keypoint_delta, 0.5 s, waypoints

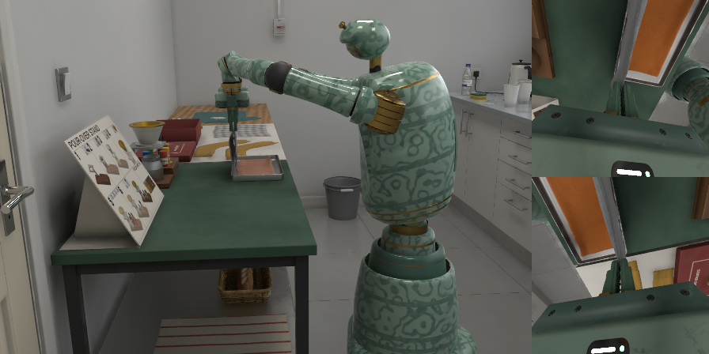R -127 313 2064, 0 100 1, -100 0 -4, 4. L -118 310 1852, 1 100 0, 100 -1 3, 4. Base. Camera 492, -1 25 97, 100 2 0

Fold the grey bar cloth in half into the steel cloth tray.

R500500500496500499505500499 L500500499495500500504500500 B500500500
